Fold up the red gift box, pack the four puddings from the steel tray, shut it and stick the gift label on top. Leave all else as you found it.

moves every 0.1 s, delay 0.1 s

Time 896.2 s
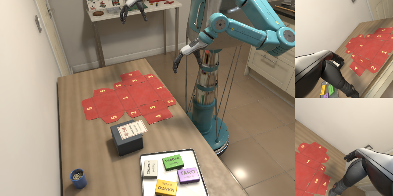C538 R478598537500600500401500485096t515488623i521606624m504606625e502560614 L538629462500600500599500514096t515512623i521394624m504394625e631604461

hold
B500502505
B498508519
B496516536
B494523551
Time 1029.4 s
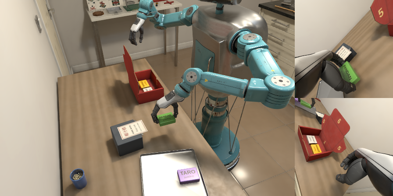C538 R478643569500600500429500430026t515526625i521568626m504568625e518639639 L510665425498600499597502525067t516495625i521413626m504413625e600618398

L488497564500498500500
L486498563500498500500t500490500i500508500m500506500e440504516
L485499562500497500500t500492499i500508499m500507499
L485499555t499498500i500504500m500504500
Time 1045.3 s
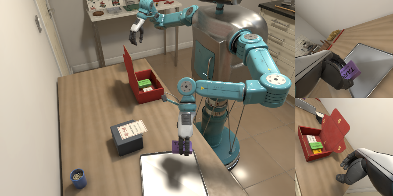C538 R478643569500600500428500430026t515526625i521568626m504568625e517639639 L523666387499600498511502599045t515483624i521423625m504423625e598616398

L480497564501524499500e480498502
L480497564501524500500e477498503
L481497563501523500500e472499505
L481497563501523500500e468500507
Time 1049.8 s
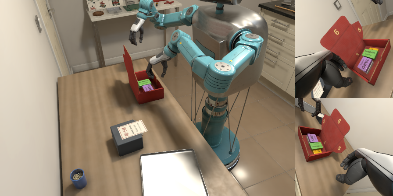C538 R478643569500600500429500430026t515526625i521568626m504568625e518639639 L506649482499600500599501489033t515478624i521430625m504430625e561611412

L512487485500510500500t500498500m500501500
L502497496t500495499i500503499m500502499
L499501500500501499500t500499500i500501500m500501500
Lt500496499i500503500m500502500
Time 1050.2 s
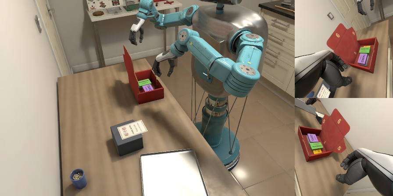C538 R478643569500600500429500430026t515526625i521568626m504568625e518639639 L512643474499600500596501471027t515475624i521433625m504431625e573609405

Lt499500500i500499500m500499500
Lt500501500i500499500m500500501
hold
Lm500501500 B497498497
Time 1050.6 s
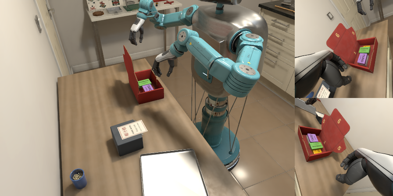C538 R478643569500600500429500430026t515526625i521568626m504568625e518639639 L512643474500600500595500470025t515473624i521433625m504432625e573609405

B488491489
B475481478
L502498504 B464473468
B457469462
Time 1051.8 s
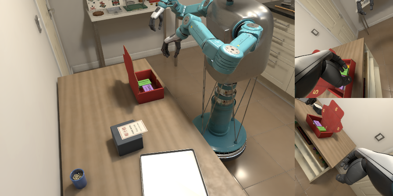C538 R509643621500600500417500444027t515526625i521568626m504568625e561639681 L525643520500600500588500453026t515474624i521433625m504433625e572609441

hold
hold
hold
R504496479500501499500 L501494480501493499500
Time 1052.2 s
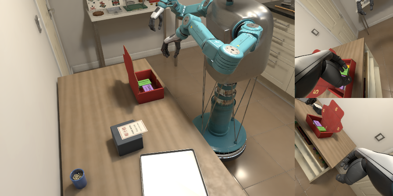C538 R509643620500600500417500444027t515526625i521568626m504568625e560639681 L525643520500600500588500453026t515474624i521433625m504433625e572609441

R508492458499503499500e467497474 L503488461502486499500
R510489446499503499500e462487471 L504485449502483499500
R511490447499503499500e465478473 L505486449502483499500
R511491449499504499500e467473471 L503485452502482499500
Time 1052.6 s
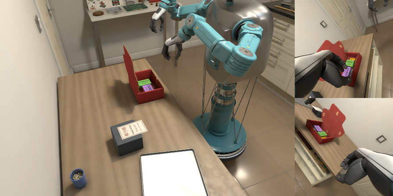C538 R511640603502600499415501447027t515526625i521568626m504568625e550637673 L526638504501600503596500471026t515474624i521433625m504433625e582608435

R511491449499504499500e468471468 L500487453502482498500
R510490448499503499500e471468465 L488490455501483498500
R509491448499503498500e473470460 L475494460501485498500
R508491449498503498500e478470458 L463499470501487499500
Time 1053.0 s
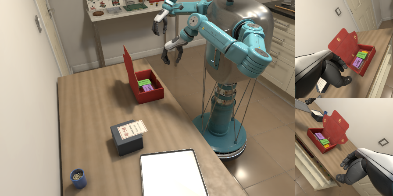C538 R514636584503600498413502451027t515526625i521568626m504568625e535625661 L524634487502600506600498492026t515474624i521433625m504433625e593608430

R506492449498503499500e482475455 L456504479501490499500
R493493452499503499500e486485455 L452505483500491500500
R478497458499503499500 L451506485500491500500
R464501467499503499500 L451506485501491500500
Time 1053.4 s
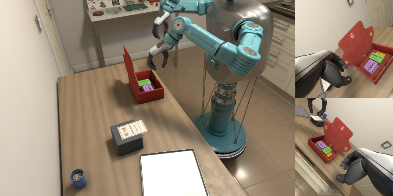C538 R514633563505600497410503456027t515526625i521568626m504568625e526614642 L506634478503600508600496509026t515474624i521433625m504433625e584607434

R455503475499503499500 L451506485501492500500
R450504480498502499500 L452505485500492500500
R449505481498502500500 L455505486500492500500
R449505481499502500500 L470503492500495501500
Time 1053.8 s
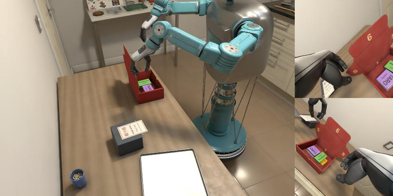C538 R494634551507600495409505459027t515526625i521568626m504568625e524614631 L484636471504599510597494522026t515474624i521433625m504433625e571608442

R449504480499502500500 L488502498
R450504480499502500500
R451504481499502500500
R455504484499502501500
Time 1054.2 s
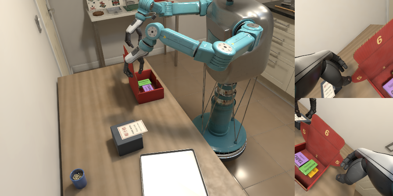C538 R476635544508600495408506462027t515526625i521568626m504568625e523612618 L478637470503599510597495525026t515474624i521433625m504433625e566608446

R460504486499502501500
R467504488e511483463
R480502493
hold
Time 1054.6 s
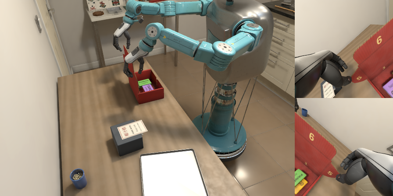C538 R458637538509599494407506464027t515526625i521568626m504568625e526607601 L478637470503599510597495525026t515474624i521433625m504433625e566608446

hold
hold
hold
hold
hold
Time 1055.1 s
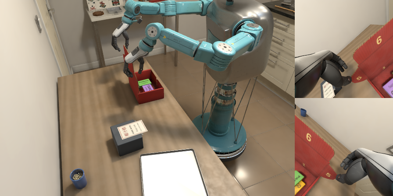C538 R457637538508599494407505464027t515526625i521568626m504568625e527605599 L478637470503599510597495525026t515474624i521433625m504433625e566608446

L499499499
hold
hold
hold
R501512500 L503512501499499501500e504502496
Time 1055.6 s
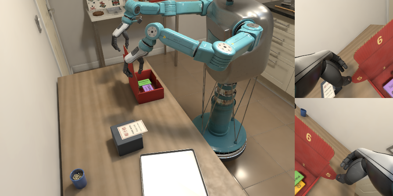C538 R457637538508599494407505464027t515526625i521568626m504568625e527605599 L478637470503599510597495525026t515474624i521433625m504433625e566608446

R501524500499500501500 L505523501499499502500e509507492
R501528500 L504527501
R501522500t500505500i500497500m500498500 L502523500t500499500i500502500m500502500
R501516500t500507500i500494500m500495500 L501516500t500497500i500504500m500505500
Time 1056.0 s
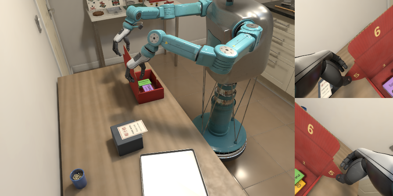C538 R458645538507600493407504464026t515526625i521568626m504568625e525611603 L479645470501600509596497526026t515474624i521433625m504433625e568610444

R501512500 L501511499
R500507500t500506500i500494500m500495500 L500507500t500497500i500504500m500505500
R500504501t500505500i500494500m500495500 Lt500497500i500504500m500505500
Rt500505500i500494500m500495500 L500502500i500504500m500505500
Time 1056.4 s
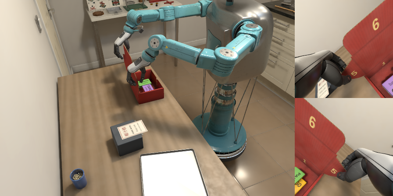C538 R458650538507600493407504464013t515534625i521561626m504562625e525614604 L480650470501600509596497526017t515471624i521438625m504439625e569613443

Rt500506500i500494500m500495500 Lt500497500i500504500m500505500
Rt500506500i500494500m500495500 L500500500t500497500i500504500m500505500
Rt500506500i500494500m500495500 Lt500497500i500504500m500505500
Rt500502499i500498499m500495500 Lt499497500i500504500m500505500
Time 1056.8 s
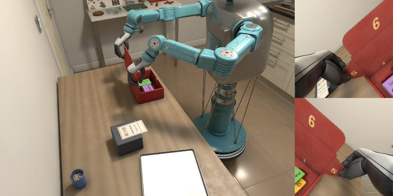C538 R458650538507600493407504464001t515539625i521555626m504556625e525615604 L480650470501600509596497526009t516467624i521442625m504445625e569613443

Rt500503499i500496499m500499500 Lt499497500i500505500m500504500
Rt500508497i500494498m500500499 Lt500497500i500505500
Rt501513495i500492497m500499498 Lt500496501i500504500
Rt501514495i499491496m500498498
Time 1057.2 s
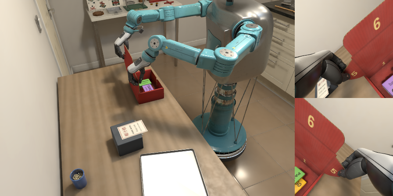C538 R458650538507600493407504464000t515539625i521553626m504554625e525615604 L480650470501600509596497526001t515464624i521447626m504449626e569613443

Lt500498499i500502499m500502499
R501500500500502500500t501512496 L501500500500499499500t501494497i499505498m500503498
R505500501501509498500 L505500502500492498500t501491496i499507497m500505498
R510499503502517496500 L510500505501484496500m501504498
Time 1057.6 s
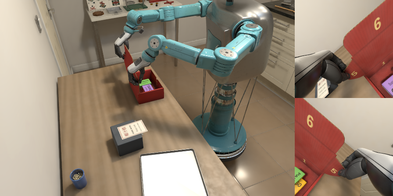C538 R458650538507599493406504467000t515540625i521553626m504554625e525615604 L480650470501600509596496528000t515463624i521449625m504449625e569613443

R513499502502522494500 L512500507502479495500t501490497m501505498
R514500501501523494500 L512500509503477495500
R515500499500523493500e503488490 L510500511504476495500
R516500496500523493500e505483488 L509500513505476495500
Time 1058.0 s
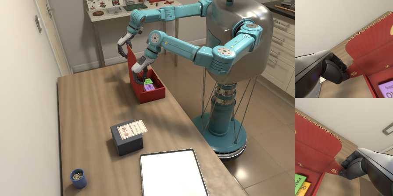C538 R463650540512599491401512497000t514540624i521553626m504556625e525614602 L485650472505599513583489555000t514463624i521450625m504449626e567612444

R516500494499524493500e506483484 L507500514506476495500
R516500491497523493500e506487483 L506500515507476496500
R514501490496523492500e508491481 L504501516508476497500
R513502488496523492500 L503502515508477497500t502490497m500503499
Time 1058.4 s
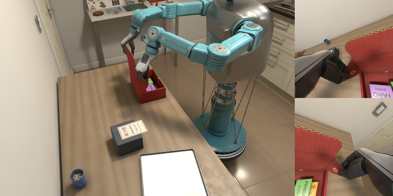C538 R468650539517597485406520527000t514541624i521555626m504555625e527607598 L488650477505598521561480576000t514463624i521448625m504451625e563611448

R512503487495522493500 L501502515508478497500
R511503487495519493500 L500503515509480498500m500501500
R509504486494511493500 L498504516509488499500
R508505486494503495500 L497504514508496500500t499489497i499509497m500501499
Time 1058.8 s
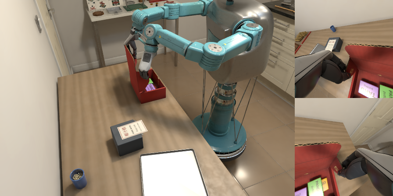C538 R473650534519594472423532555000t516540625i521556626m504552624e530606590 L489650483499594534531468590000t518464624i521446626m504453625e560612452

R509507490495499501500 L501506512504501503500e504502496
R511509496495498506500 L506509510499502508500t495489496
R513510500494498509500 L509511509497502510500
R514513500493498511500 L511513508497502512500
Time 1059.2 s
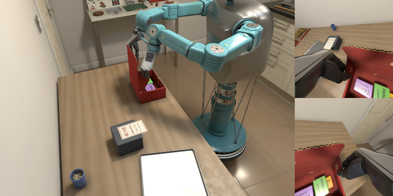C538 R475650532515593467423532555002t519538625i520557627m504552624e528608595 L491650486493593536531468589001t519465625i520444627m504454624e561612451

R516516501493498514500t496514495i500487496 L514516509496502515500
R518520502491498516500 L516520510495502518500t494488496
R518522503490498518500 L516523509495502520500
R516524503490497518500 L514524507495503520500
